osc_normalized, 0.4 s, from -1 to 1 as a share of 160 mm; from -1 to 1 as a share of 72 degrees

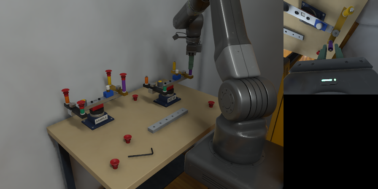R 493 -358 970, 0 0 -100, 49 -87 0, 26. Base. Camera -165 622 1380, 65 -62 -44, -70 -72 -2

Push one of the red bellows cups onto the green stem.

[-0.074, 0.330, 0.206, 0.001, 0.001, 0.061, 0.15, 0.000, 0.000, 0.000]
